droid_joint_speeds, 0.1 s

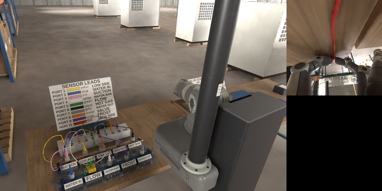R joints 24 105 -61 50 18 86 16, 327 -506 9, -62 -2 -78, -14 -98 13, 6, tips 0 -18 157, 30 119 162, 0 12 160, -30 114 166. Torso joints 982. Base. Camera -367 541 898, 76 -47 -45, -51 -86 3

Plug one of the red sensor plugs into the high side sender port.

[0.00, 0.00, 0.00, 0.00, 0.00, 0.00, 0.00, 1.00, 0.000, 0.000, 0.000, 0.000, -0.020, 0.018, 0.000, 0.000, 0.000, 0.000, -0.016, 0.018, 0.000, 0.000, 0.000, 0.00]
